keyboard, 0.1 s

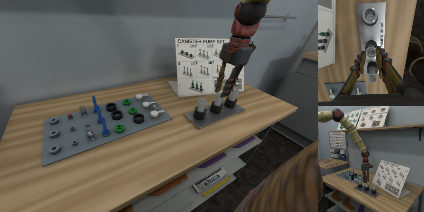R 283 277 534, 0 100 1, 49 0 -87, 28. Base. Camera 397, 3 57 82, 100 -6 0

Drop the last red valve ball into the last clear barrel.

> a1 r3
